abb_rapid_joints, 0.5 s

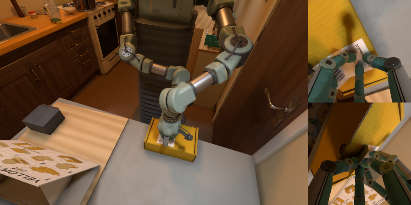R joints 46 -11 -92 74 27 -100 119, 510 170 91, 76 5 -65, 64 7 76, 3, tips 0 -10 145, 6 5 145, -9 5 144. L joints 71 23 -95 64 -125 84 23, 585 172 85, 1 0 -100, 100 6 1, 15, tips 0 15 146, 14 -8 147, -13 -8 147. Torso joints 485. Base. Camera 919 205 649, -67 -19 -72, -31 95 3
T_ROB_R: MoveAbsJ [46.3,-11.2,-91.5,74.3,27.2,-99.7,118.7], vmax, fine, tool0;
T_ROB_R: g_MoveTo 2.7;
T_ROB_R: Set_thumb [0.0,-10.1,144.7];
T_ROB_R: Set_index [6.0,5.1,145.3];
T_ROB_R: Set_middle [-8.9,4.7,144.2];
T_ROB_L: MoveAbsJ [71.4,22.8,-95.1,63.7,-125.2,84.3,22.6], vmax, fine, tool0;
T_ROB_L: g_MoveTo 15.0;
T_ROB_L: Set_thumb [0.0,14.8,146.2];
T_ROB_L: Set_index [13.5,-8.1,146.7];
T_ROB_L: Set_middle [-13.4,-8.4,146.7];
Set_torso [484.9];
Set_base [0.0,0.0,0.0];

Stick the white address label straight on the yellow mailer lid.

T_ROB_R: MoveAbsJ [46.3,-11.2,-91.4,74.4,27.3,-99.9,118.6], vmax, fine, tool0;
T_ROB_R: g_MoveTo 15.1;
T_ROB_R: Set_thumb [0.0,-16.9,145.4];
T_ROB_R: Set_index [13.6,9.5,145.7];
T_ROB_R: Set_middle [-13.7,7.8,145.3];
T_ROB_L: MoveAbsJ [71.0,22.5,-95.1,63.1,-125.0,84.0,22.2], vmax, fine, tool0;
T_ROB_L: g_MoveTo 16.4;
T_ROB_L: Set_thumb [0.0,17.8,147.2];
T_ROB_L: Set_index [14.3,-7.0,146.4];
T_ROB_L: Set_middle [-13.8,-7.7,147.0];
Set_base [0.2,-0.1,0.0];
